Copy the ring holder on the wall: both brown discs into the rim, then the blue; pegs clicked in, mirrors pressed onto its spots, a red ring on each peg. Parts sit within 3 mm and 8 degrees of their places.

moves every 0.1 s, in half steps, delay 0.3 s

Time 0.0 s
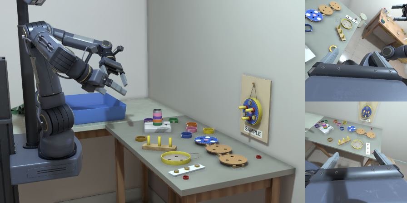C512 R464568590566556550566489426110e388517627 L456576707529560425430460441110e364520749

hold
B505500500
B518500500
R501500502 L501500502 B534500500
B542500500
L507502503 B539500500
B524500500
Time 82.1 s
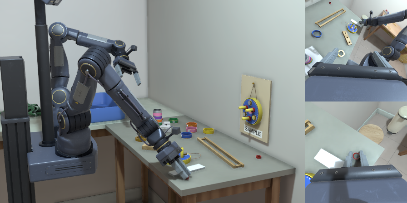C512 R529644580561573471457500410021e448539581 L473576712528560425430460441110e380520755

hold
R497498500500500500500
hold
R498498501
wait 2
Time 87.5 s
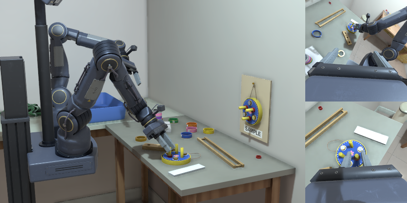C512 R517632625560573468453500412031e456534595 L473576712528560425430460441110e380521755

R603508508500484497500e559546480
R609514509499482496500
R611514508499482496500
R607512510500482497500
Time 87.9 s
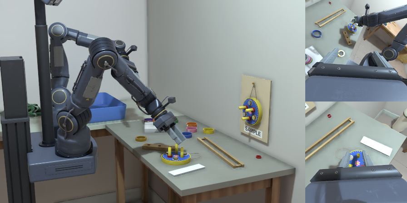C512 R531626626562573472459500409038e456534595 L473576712528560425430460441110e380521755

R607512510500482497500
R606512508499482496500
R609514509499482496500
R607512510500482497500e556564507
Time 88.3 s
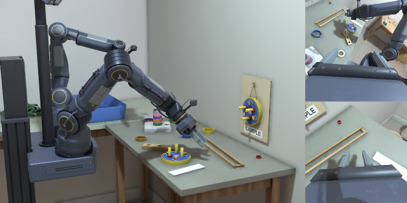C512 R554629628566572480471500404038e468545593 L473576712529560425430460441110e380520755

R606512511500484497500e554568511
R607514510500484497500e554572518
R607512513499482496500e554576525
R597510510499484496500
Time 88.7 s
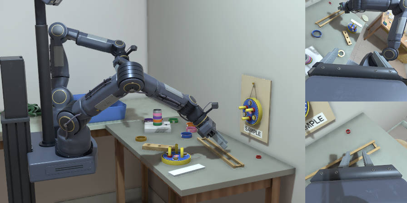C512 R576632630569571488483500401038e479556594 L473576712528560425430460441110e380520755

R586510508500486497500
R566508507499488498500
R541504506499492498500
R520500503
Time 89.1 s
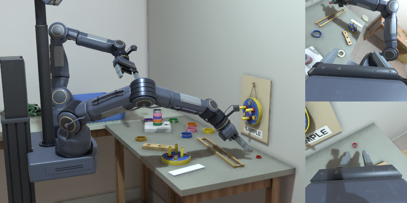C512 R600636632571570497495500400038e492575600 L473576712528560425430460441110e380520755

R506498501
hold
hold
hold
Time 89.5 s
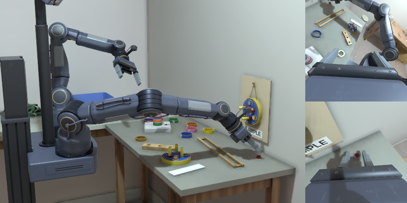C512 R608637632572570500500500400038e495580603 L473576712528560425430460441110e380520755

hold
R498496501
hold
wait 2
R502508499
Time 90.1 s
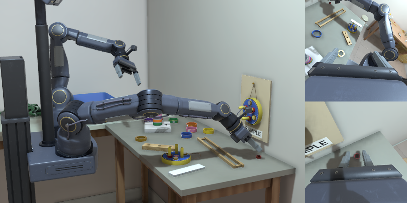C512 R608637633572570500500500400038e495580603 L473576712528560425430460441110e380520755

R506520498
R506526498
R504524499
R502522499
R500518500
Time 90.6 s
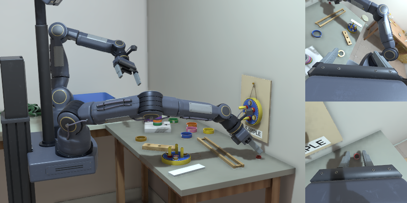C512 R610640632572570500500500400038e496583604 L473576712528560425430460441110e380520755

hold
R497502500
hold
R497498500500500500480
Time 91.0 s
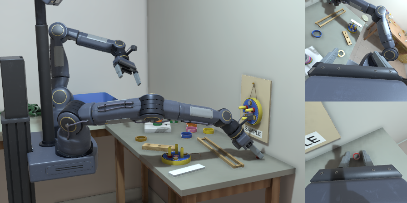C512 R610644632572570500500500400038e497585605 L473576712528560425430460441110e380520755

hold
hold
hold
hold
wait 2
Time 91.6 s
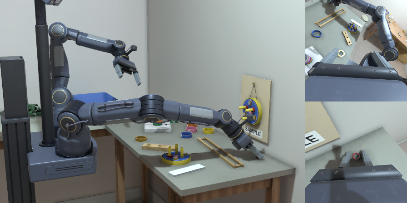C512 R610644632572570500500500400022e497585604 L473576712528560425430460441110e380520755

hold
R497478502
R494456502
R477442502
R457446501
R428460502
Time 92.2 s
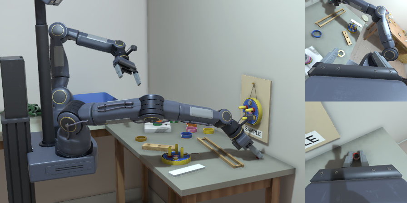C512 R610643632572570500500500400021e497585604 L473577712528560425430460441110e380520755

R405478504
R389488505
R389490505e444432466
R387490506
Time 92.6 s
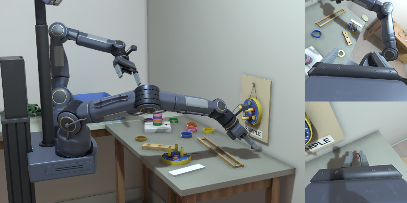C512 R599633633572569500500500400021e488569597 L473576712528560425430459441110e380520755

R387490506
R387490506
R387488506
R387488506
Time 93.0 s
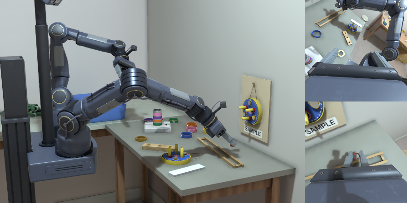C512 R577631634572569500500500400021e476555591 L473576712528560425430459441110e380520755

R390490507e441454493
R387490506e438456495
R391490506
R400490507
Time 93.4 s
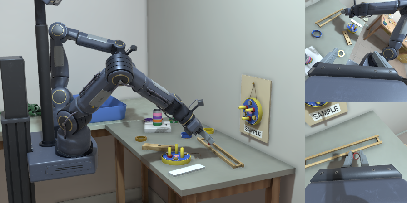C512 R557629634572569500500500400021e467546590 L473576712528560425430459441110e380520755

R411490506
R432492504
R455494502
R475498503
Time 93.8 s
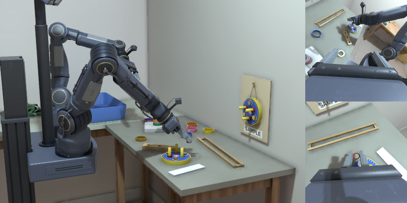C512 R535627635572569500500500400021e454536590 L473576712528560425430459441110e380520755

R491498501
hold
hold
hold
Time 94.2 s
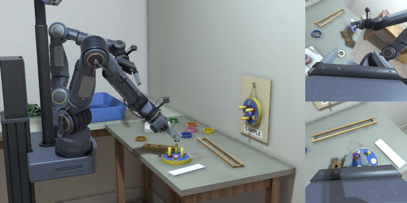C512 R525626636572570500500500400021e447531593 L473576712528560425430459441110e380520755

R499510498502502499500
R497522500
R497532500
R497536500
R497540500
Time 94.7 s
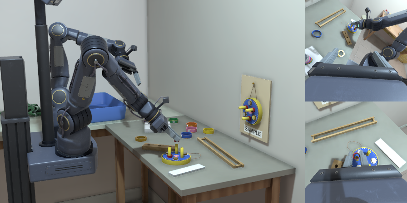C512 R525628636572569500499500400021e449533591 L473576712528560425430460441110e380520755

R497538500
R498528501
R498518501
R497508500
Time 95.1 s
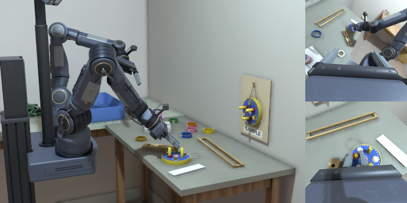C512 R525636636572569500499500400021e457541587 L473576712528560425430460441110e380520755

R497502500
hold
hold
R498498501500500500510
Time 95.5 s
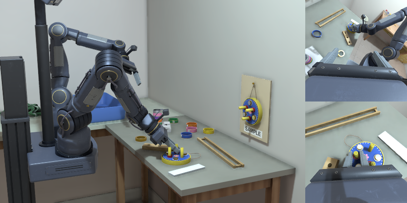C512 R525639636572569500499500400021e460543585 L473576712528560425430460441110e380520755

R498498501500500500504
hold
hold
hold
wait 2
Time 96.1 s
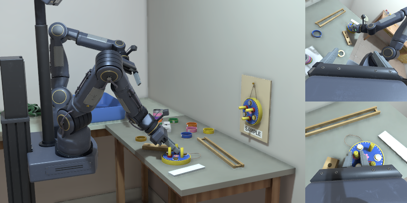C512 R525639636572569500499500400026e460543586 L473576712528560425430460441110e380520755

hold
R497476500 L492500520502494499500
R497452500 L487504544504488499500
R498426504e432436536 L476506573509480499500
R498418511500498500512e424436541 L470508592510474498500
R495430538500494500500 L467508606513472498500
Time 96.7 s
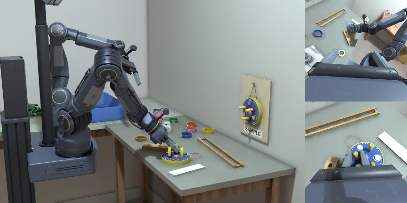C512 R525635636572569500499500400025e455539588 L472577716532561427432461438110e377521755

R494450568500490500500 L468508608513470498500
R494474595500488500500 L470510604513472498500
R491486609500484500500 L469508605513470498500
R490492617500484500500 L467508606513470498500
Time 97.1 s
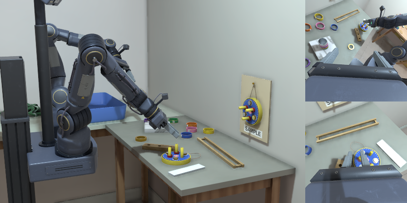C512 R524621643572569502503500400029e446530595 L466579737545566440445467423110e365522753

R489490620500482500500 L466508607513470498500
R489490620500482500500e584536536 L466508607513472498500
R490490617500482500500e581538546 L466506607513472498500
R490492617502484499500 L467508609513470498500
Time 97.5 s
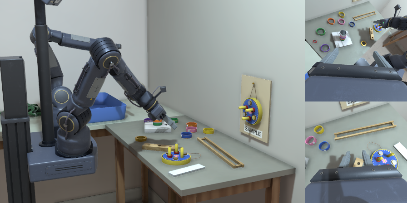C512 R522619664571570509512500401037e456533597 L460580756556569455461474412110e359523749

R488492616502484499500 L467508606513470498500
R488490618502482499500 L464506609513470498500
R488490616500482500500 L464506606513472498500
R488490616500484500500e544532579 L464506606513470498500
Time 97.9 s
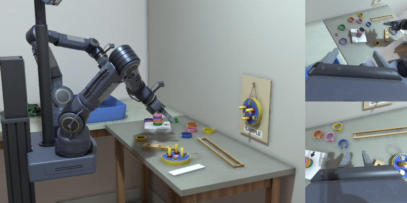C512 R520617691569570519526500403037e475542610 L452582781566572476482484403110e356523745

R488490618500484500500e539534583 L466506605513470498500
R488490618502482499500e530532584 L466506597513472498500
R488490616502482499500e522528583 L470504582510478498500
R487492617502482499500e517530586 L476502563509482499500
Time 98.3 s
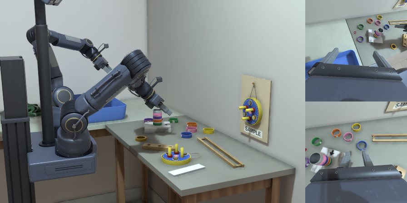C512 R518616716566570527537500407037e485548627 L445584803569572497503494400110e358522745

R488490616500484500500e511530588 L486500542506488498500
R487490614502484499500e504530585 L492500520504494499500
R488490616502482499500e499532586
R488490616502482499500e494534585
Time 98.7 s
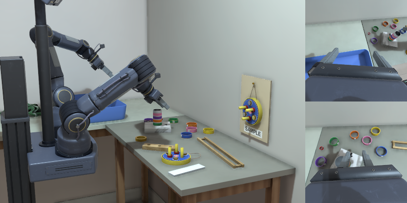C512 R516614737563570534547500412037e488552640 L441585816570571510515499401110e361521746

R488488616502482499500
R488490618502482499500
R488490616502482499500
R489496610502484499500
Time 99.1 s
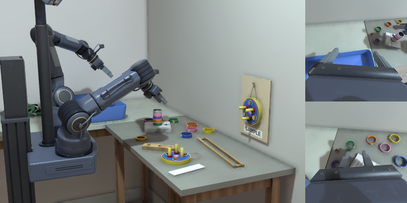C512 R513613765558570542558500419037e487561663 L440585818570571512516500401110e361521746

R490504597502486499500
R492536569502490499500
R496568537502494499500
R501588512
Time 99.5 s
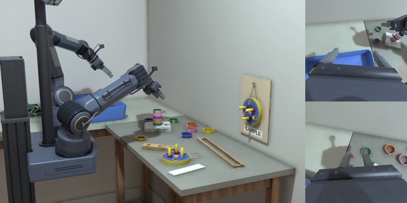C512 R511612785554570547566500425037e482566677 L440585818570571512516500401110e361521746

R500590503
R500570497
R499550496
R499522496
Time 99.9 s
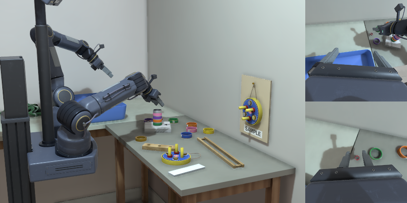C512 R511626793552570549569500428037e479576686 L440585818570571512516500401110e361521746

hold
hold
R499496498
hold
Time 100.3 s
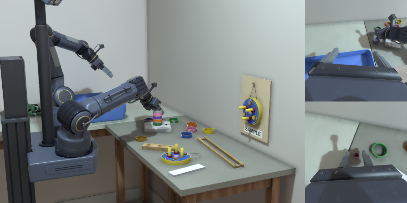C512 R511636793552569550569500428037e480580686 L440585818570571512516500401110e361521746

hold
R499498496 L498496497
L497496495
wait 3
R504510502
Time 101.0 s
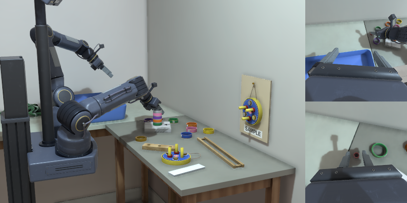C512 R511636793552569550569500428037e480580686 L440585818570571512516500401110e361521746

R507522507
R509530509
R507528507
R504524502
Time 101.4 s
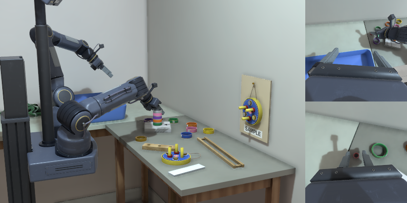C512 R512638793552569550569500428037e480582687 L440585818570571512516500401110e361521746

R500520500
R499512498
hold
hold
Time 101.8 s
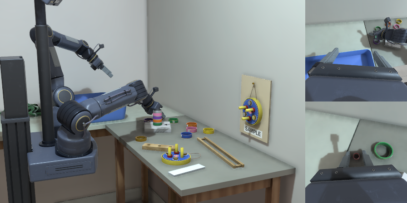C512 R513643795552569550569500428037e479586689 L440585818570571512516500401110e361521746

R499498498501500502481
hold
hold
hold
hold
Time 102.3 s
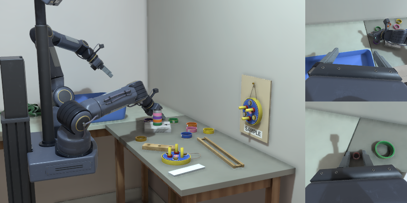C512 R513644795552569550569500428037e479586689 L440585818570571512516500401110e361521746

hold
hold
R499498496500500500497
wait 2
R499498498
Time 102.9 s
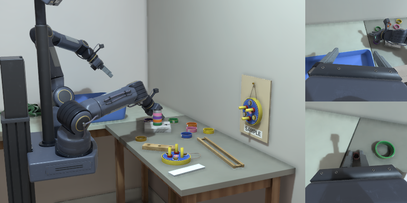C512 R513644795552570550569501428021e480586689 L440585818570571512516500401110e361521746

R499494498
R499474498
R499450498
R499426498
R500414493
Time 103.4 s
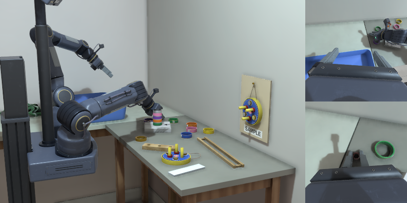C512 R513644795552570550569500428021e480585689 L440585818570571512516500401110e361521746

R507416475
R517428454
R529444426e539462431
R536458409
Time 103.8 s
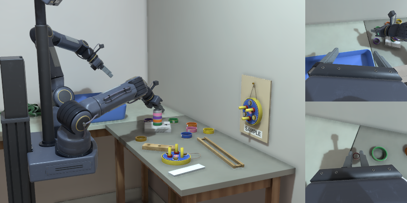C512 R513631795552570550569501428021e479580687 L440585818570571512516500401110e361521746

R540468396
R534474393
R529478389
R522484392500502500500
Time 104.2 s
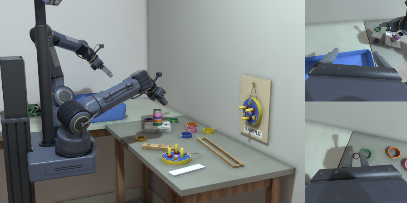C512 R518619781552569550569500428021e486571674 L440585818570571512516500401110e361521746

R518492390
R513498386e508478394
R507504385e501482394
R503508383e491480394
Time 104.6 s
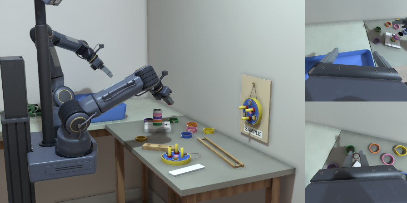C512 R525615757552569550569500427021e492562647 L440585818570571511516500401110e361521746

R500510382e482478395
R500510385e476478400
R503510383500502500500e469478400
R503510383e459478404
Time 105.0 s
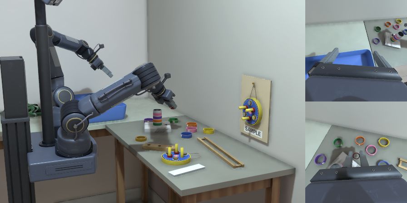C512 R527616733553569549568500427021e491557625 L440585818570571511516500401110e361522746

R500510382e450478405
R500510382e441478409
R501510387e438478419
R503510386e431476426 L499498498
